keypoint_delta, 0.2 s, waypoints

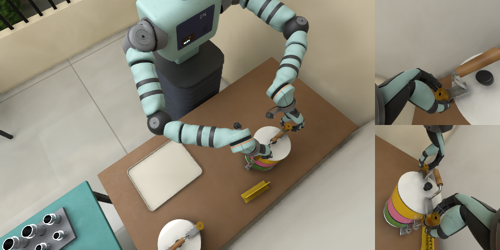R 230 815 247, -1 100 0, 100 1 -7, 33, tips 13 17 105, 18 62 106, 4 62 105. L 372 812 365, 0 100 -1, -89 0 45, 32, tips 13 -17 105, 18 -62 106, 4 -62 105. Base. Camera 1020, -5 90 43, 100 6 0

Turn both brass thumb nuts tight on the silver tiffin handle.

R499500500513500492491500506t500506500i500494500m500495500 L499501500508500489493500512t500494500i500507500m500505500 B500500500
